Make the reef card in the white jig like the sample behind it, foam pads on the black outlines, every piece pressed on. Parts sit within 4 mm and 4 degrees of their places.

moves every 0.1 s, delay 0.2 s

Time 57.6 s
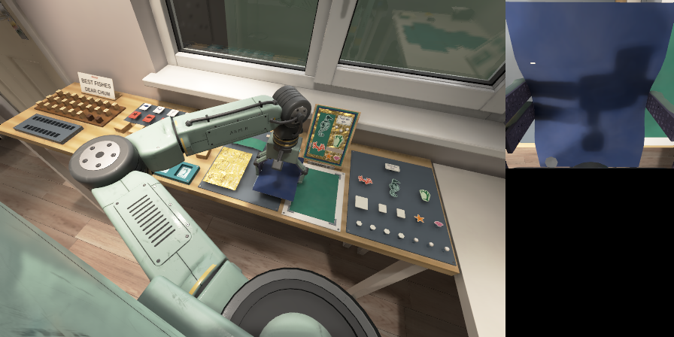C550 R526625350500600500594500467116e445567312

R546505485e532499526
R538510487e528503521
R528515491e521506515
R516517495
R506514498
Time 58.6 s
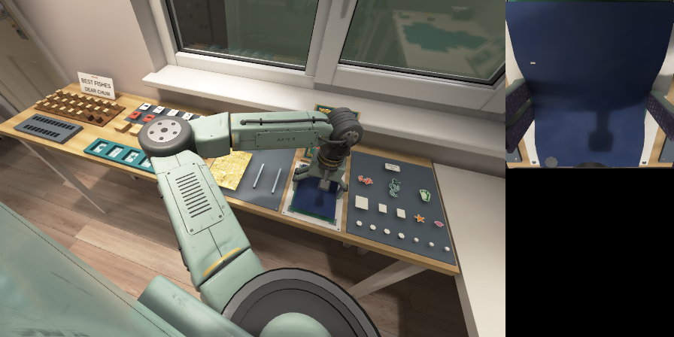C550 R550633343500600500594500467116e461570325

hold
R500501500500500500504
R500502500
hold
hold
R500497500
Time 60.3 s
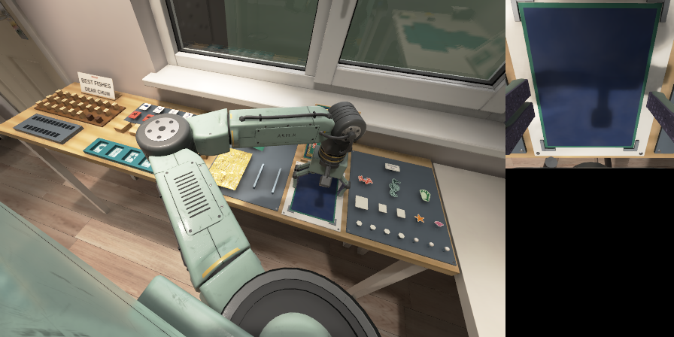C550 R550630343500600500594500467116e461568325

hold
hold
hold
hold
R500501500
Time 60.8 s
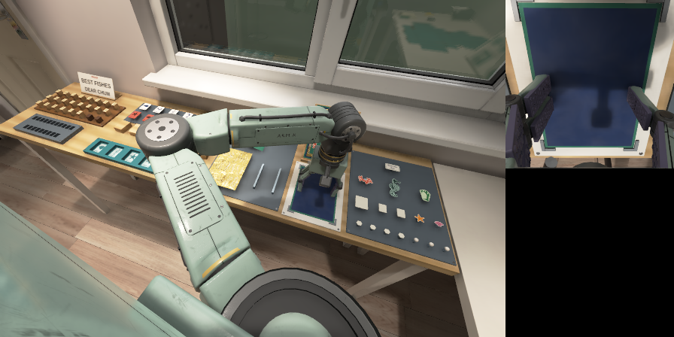C550 R550630343500600500594500467084e461568325

R500503500
R500505500
R500506500
R500505500
hold
hold
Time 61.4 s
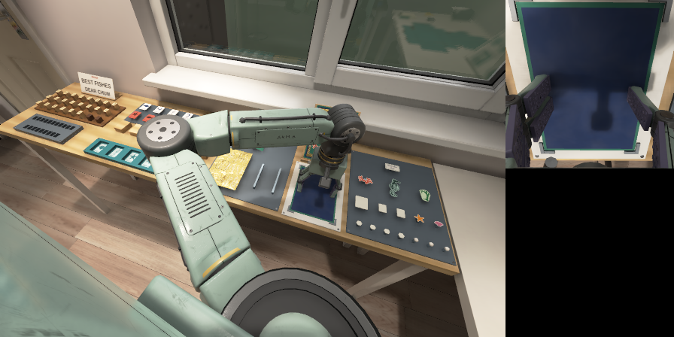C550 R550631343500600501594500467084e461569325

hold
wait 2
R500499500
R499492500e500494499
R493484502e494489495
R485480505500500500536
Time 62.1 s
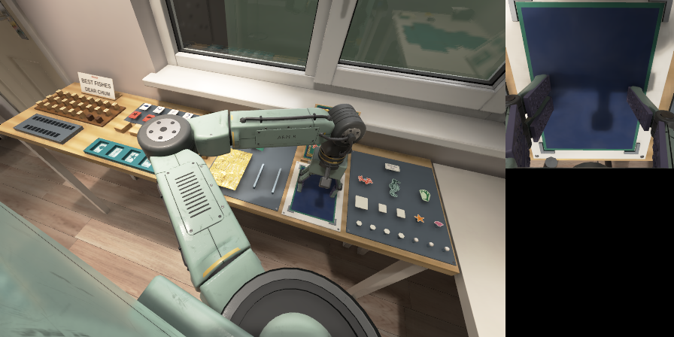C550 R550631343500600500594500467084e461569325

R475485509
R466492512
R458498514e471502477
R454501515e470501474
R451504516e470504472
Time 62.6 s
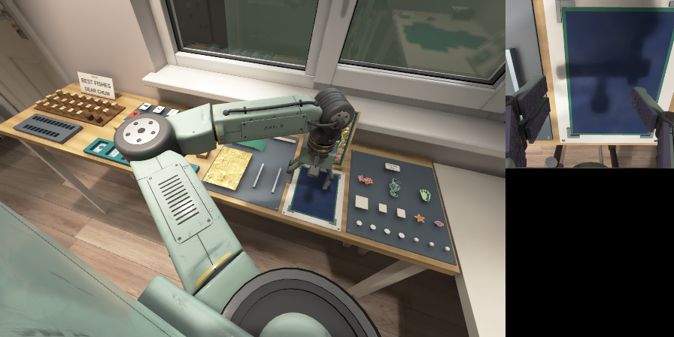C550 R538623347500600500594500467098e450566317

R452505516e475505474
R451504517e477504474
R451501517e480501475
R451500516e482502476
R453500516e485503479
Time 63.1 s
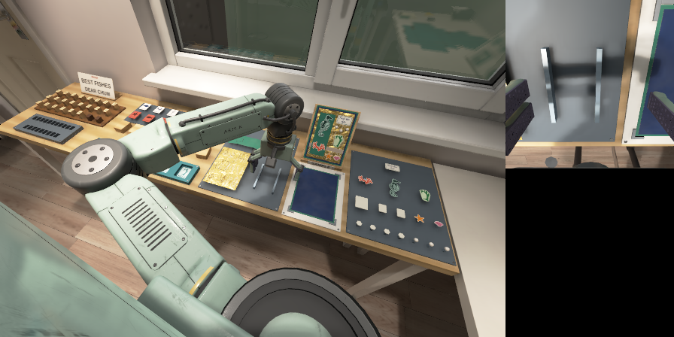C550 R512625355500600500594500467120e437568302

R456502515e489502483
R461504513e490501484
R470506510
R480507507
R490508503
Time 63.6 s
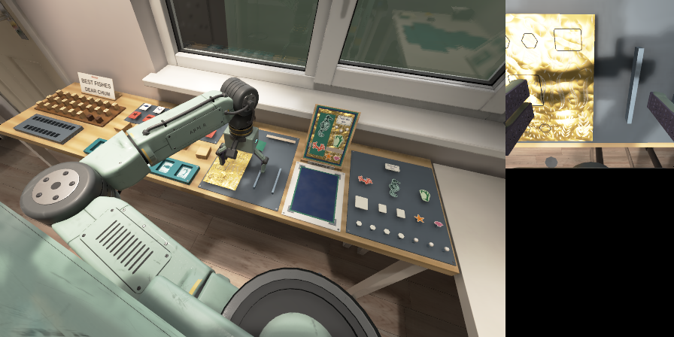C550 R491626362500600500594500467120e431569294

R497507501
R501504500
hold
hold
hold
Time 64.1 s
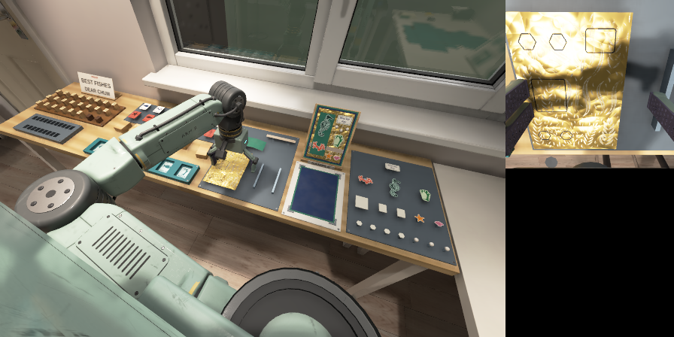C550 R486629364500600500594500467120e430571293

hold
R490500503
R482500505
R486500504
hold
hold
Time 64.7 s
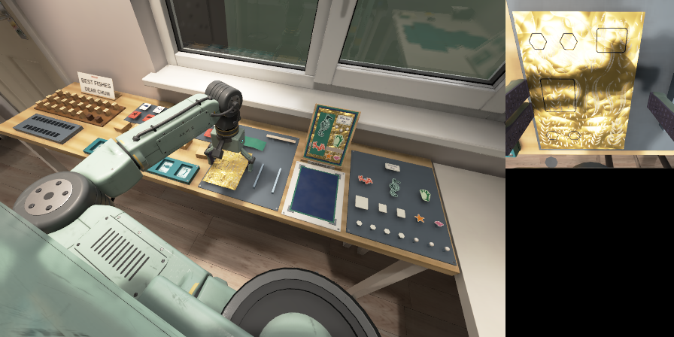C550 R482629365500600500595500467120e430571291

R499500500
hold
R500501500
R500504500
R500506500
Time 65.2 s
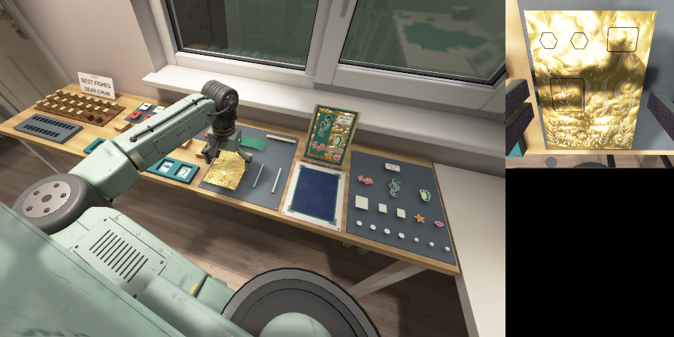C550 R481629365500600500594500467120e429571291

R500506500
R500503500
hold
R500500500
R500500500500500500489
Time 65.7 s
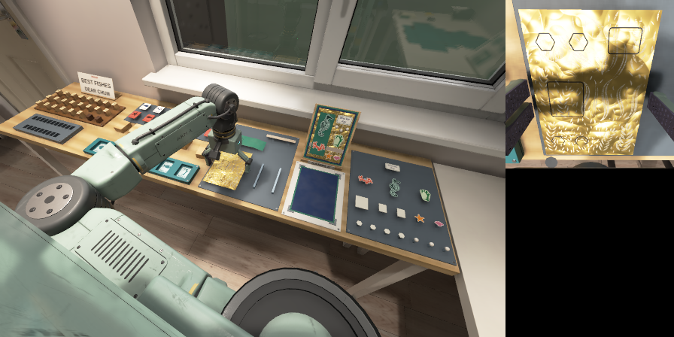C550 R481631365500600500594500467120e429572291

hold
hold
hold
hold
hold
R500498500
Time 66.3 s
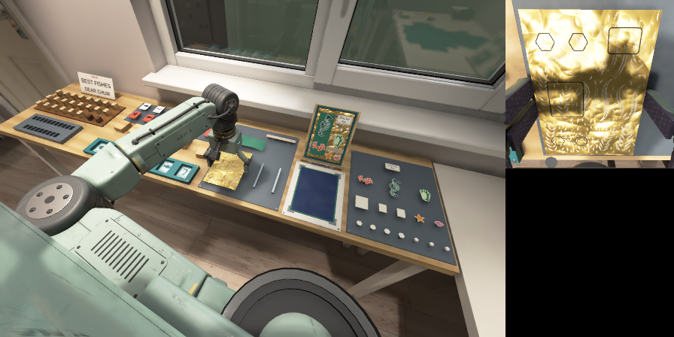C550 R481631365500600500594500467110e429572291

R500494500
R504489499e501490501
R511485497
R522485493
R532488489
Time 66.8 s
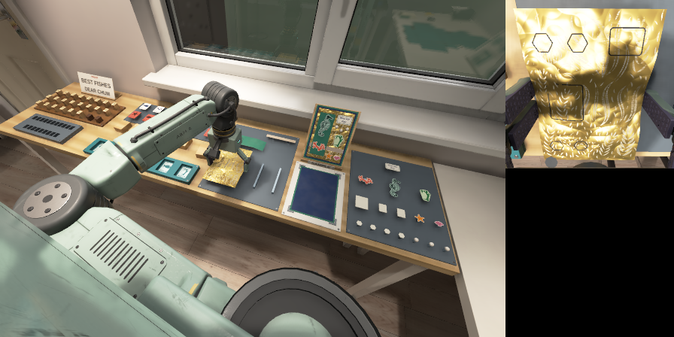C550 R482628365500600500595500467109e430569292

R541492486
R548496484e512495519
R552499483e516493523
R551500483
R551500483
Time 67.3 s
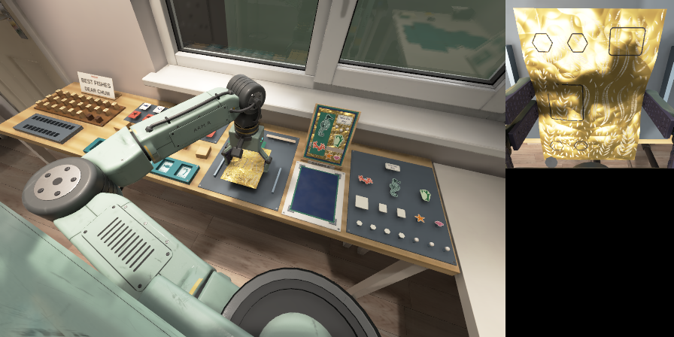C550 R499623359500600500595500467109e434567298

R553499483
R553500482e527496529
R552501483e530495529
R549503484e530498527
R545506485e531501525
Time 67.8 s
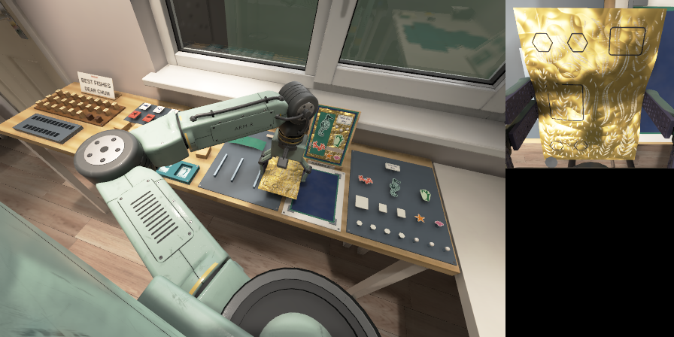C550 R529623349499600500595501467109e449565315

R537510487e526504520
R527515491e521508515
R516517495e513509509
R507514498e503507503
R501509500e499505500
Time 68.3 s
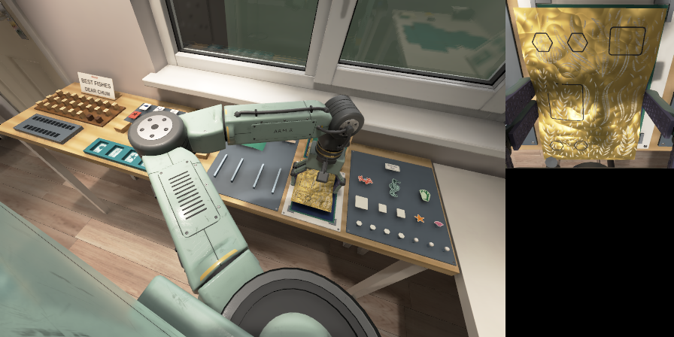C550 R548628343499600500594501467109e460566324

R499506500e498502499
R500504500e500502500
R500502500
hold
hold
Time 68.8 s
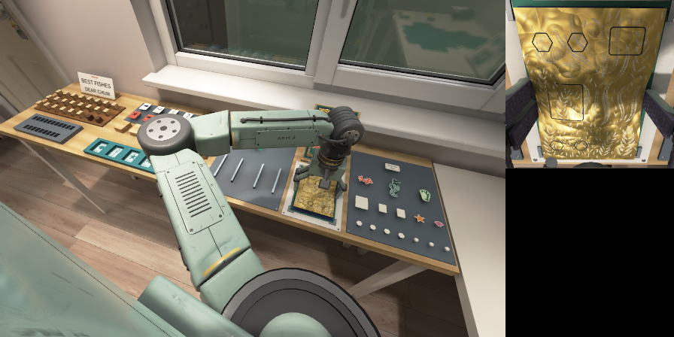C550 R550633343500600500595500467109e461569325

hold
R500500500500500500507
hold
hold
hold
R500499500
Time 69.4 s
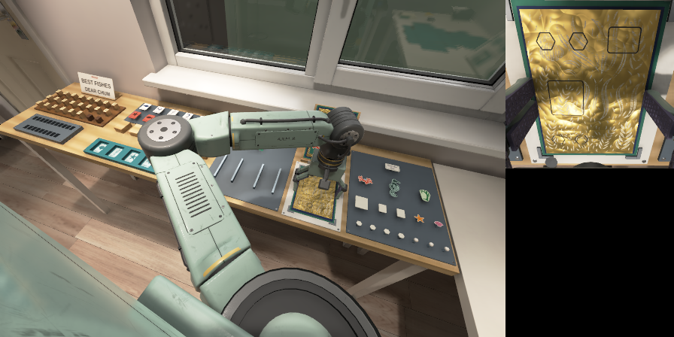C550 R550633343500600500595500467116e461569325

R500498500
R500495500
R500490500
R500490500
hold
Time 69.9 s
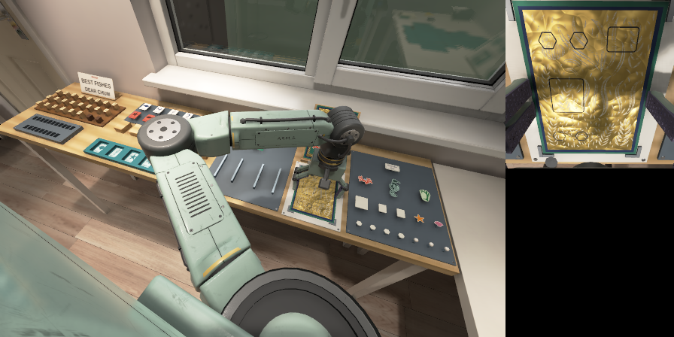C550 R550631343500600500595500467116e461568325

hold
R500500500
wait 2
R500500500500500500460
R500500500500500500460
R500500500500500500460
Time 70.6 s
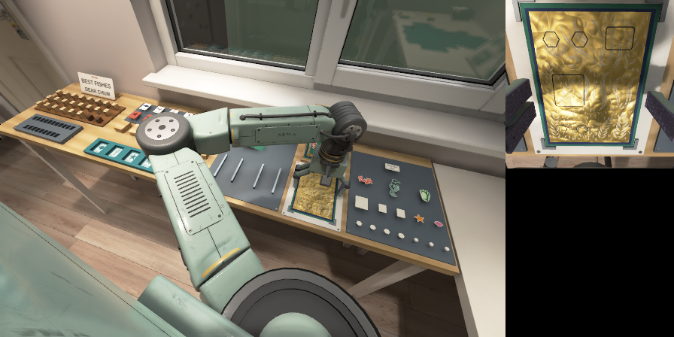C550 R550629343500600500595500467116e461568325

R500500500500500500460
R500500500500500500460
hold
hold
hold
